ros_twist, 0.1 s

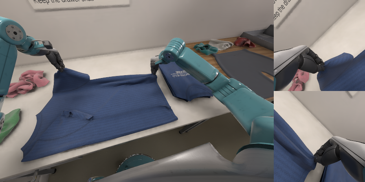R 586 -241 890, 0 0 -100, 100 0 0, 0, tips 14 38 125, 22 49 125, 5 48 126. L 645 259 972, -10 0 -100, -100 0 10, 0, tips 14 -39 125, 22 -51 126, 3 -49 126. Base. Head -15 52. Camera 175 -20 1273, 59 -16 -79, -26 -97 0

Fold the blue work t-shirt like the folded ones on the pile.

right_twist: {linear: {x: -0.058, y: 0.005, z: 0.026}, angular: {x: 0.00, y: 0.00, z: 0.00}}
right_gripper: {position: 0.000}
right_thumb: {thumb_x: 0.000, thumb_y: 0.000, thumb_z: 0.000}
right_index: {index_x: 0.000, index_y: 0.000, index_z: 0.000}
right_middle: {middle_x: 0.000, middle_y: 0.000, middle_z: 0.000}
left_twist: {linear: {x: -0.136, y: -0.002, z: 0.045}, angular: {x: 0.00, y: 0.05, z: 0.01}}
left_gripper: {position: 0.000}
left_thumb: {thumb_x: 0.000, thumb_y: 0.000, thumb_z: 0.000}
left_index: {index_x: 0.000, index_y: 0.000, index_z: 0.000}
left_middle: {middle_x: 0.000, middle_y: 0.000, middle_z: 0.000}
cmd_vel: {linear: {x: 0.000, y: 0.000}, angular: {z: 0.00}}
head: {pan: 0.00, tilt: 0.00}
